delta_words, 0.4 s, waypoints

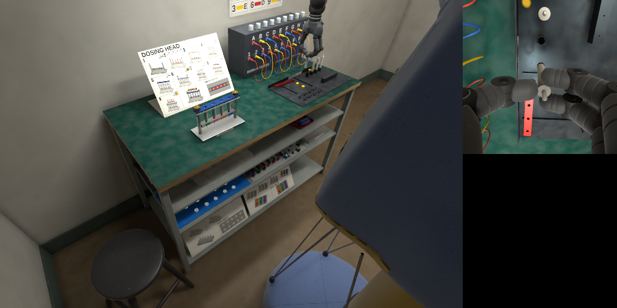R 414 534 1356, 0 100 0, 64 0 -77, 1, tips 0 -13 158, 15 10 160, -15 10 160. Base. Camera 1474, 0 68 73, 100 1 0

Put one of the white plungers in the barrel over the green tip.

R left 105 up 39 near 100 cw 1 close 1t500503499i500497499m500497499
